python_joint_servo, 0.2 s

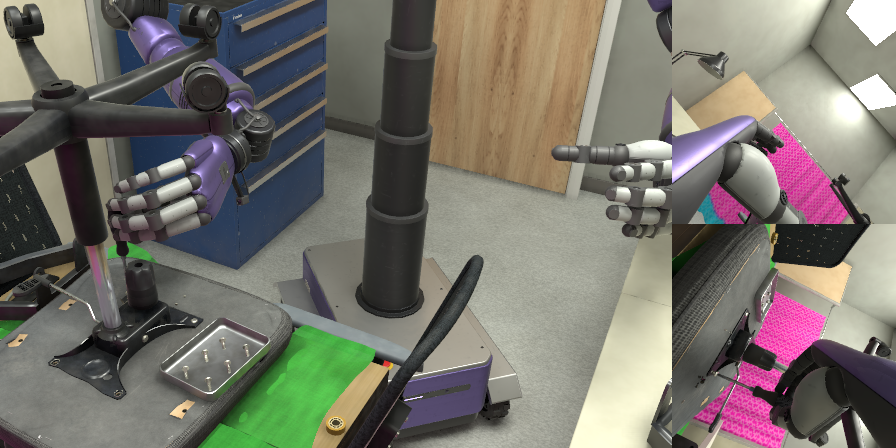R joints -27 36 -19 111 -70 -75 29, 440 -721 904, 9 -98 -18, 99 7 11, 27, tips 26 55 217, 37 106 219, 8 110 219, -22 105 213, -48 107 191. L joints 33 27 -58 71 -1 41 126, 754 12 1080, -18 -98 10, -96 15 -24, 168, tips 26 18 216, 37 -182 218, 7 -183 219, -22 -184 213, -49 -181 180. Torso joints 688. Camera 1647 -705 1605, -81 26 -52, 29 96 2
right.servo_j([-0.473, 0.623, -0.327, 1.933, -1.215, -1.317, 0.513])
right.gripper.move(0.027)
right.move_thumb(0.026, 0.055, 0.217)
right.move_index(0.037, 0.106, 0.219)
right.move_middle(0.008, 0.110, 0.219)
right.move_ring(-0.022, 0.105, 0.213)
right.move_little(-0.048, 0.107, 0.191)
left.servo_j([0.580, 0.478, -1.011, 1.235, -0.017, 0.710, 2.196])
left.gripper.move(0.168)
left.move_thumb(0.026, 0.018, 0.216)
left.move_index(0.037, -0.182, 0.218)
left.move_middle(0.007, -0.183, 0.219)
left.move_ring(-0.022, -0.184, 0.213)
left.move_little(-0.049, -0.181, 0.180)
torso.move(0.688)

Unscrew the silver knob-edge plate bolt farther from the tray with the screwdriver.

right.servo_j([-0.481, 0.628, -0.320, 1.950, -1.206, -1.318, 0.503])
right.gripper.move(0.012)
right.move_thumb(0.024, 0.082, 0.208)
right.move_index(0.035, 0.089, 0.214)
right.move_middle(0.008, 0.104, 0.217)
right.move_ring(-0.021, 0.100, 0.211)
